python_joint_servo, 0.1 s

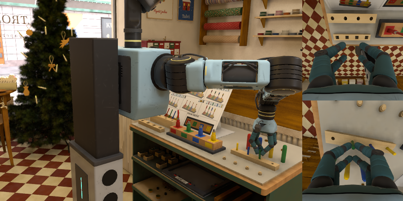R joints 100 60 -119 101 -89 68 118, 465 -303 58, 0 0 -100, -20 98 0, 4, tips 19 -9 132, 19 11 132, -19 7 131, -19 -7 131. L joints 117 77 -111 128 -82 90 -40, 371 281 195, 0 -1 -100, 0 -100 1, 30, tips 18 23 131, 19 -23 131, -19 -23 131, -19 23 131. Torso joints 690. Base. Camera -482 -802 481, 60 77 -23, 79 -61 1
right.servo_j([1.739, 1.054, -2.084, 1.769, -1.559, 1.195, 2.061])
right.gripper.move(0.004)
right.move_thumb(0.019, -0.009, 0.132)
right.move_index(0.019, 0.011, 0.132)
right.move_middle(-0.019, 0.007, 0.131)
right.move_ring(-0.019, -0.007, 0.131)
left.servo_j([2.038, 1.348, -1.932, 2.242, -1.431, 1.577, -0.692])
left.gripper.move(0.030)
left.move_thumb(0.018, 0.023, 0.131)
left.move_index(0.019, -0.023, 0.131)
left.move_middle(-0.019, -0.023, 0.131)
left.move_ring(-0.019, 0.023, 0.131)
torso.move(0.690)
base.move(0.000, 0.000, 0.000)

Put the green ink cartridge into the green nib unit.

right.servo_j([1.743, 1.056, -2.082, 1.771, -1.557, 1.201, 2.059])
right.gripper.move(0.000)
right.move_thumb(0.019, -0.006, 0.131)
right.move_index(0.019, 0.007, 0.131)
right.move_middle(-0.019, 0.005, 0.130)
right.move_ring(-0.019, -0.005, 0.131)
left.move_thumb(0.018, 0.024, 0.131)
left.move_middle(-0.019, -0.022, 0.131)
